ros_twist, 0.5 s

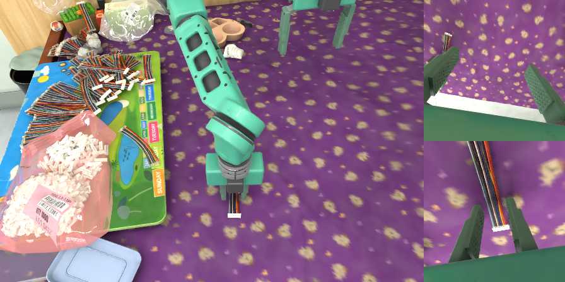R 504 -142 9, -1 0 -100, 14 99 0, 34. L 327 44 271, 0 0 -100, 0 100 0, 104. Camera 848 -209 643, -63 5 -78, 13 99 -4

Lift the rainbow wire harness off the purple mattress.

right_twist: {linear: {x: 0.000, y: 0.000, z: -0.018}, angular: {x: 0.00, y: 0.00, z: 0.00}}
right_gripper: {position: 0.034}
left_twist: {linear: {x: 0.000, y: 0.000, z: 0.000}, angular: {x: 0.00, y: 0.00, z: 0.00}}
left_gripper: {position: 0.104}
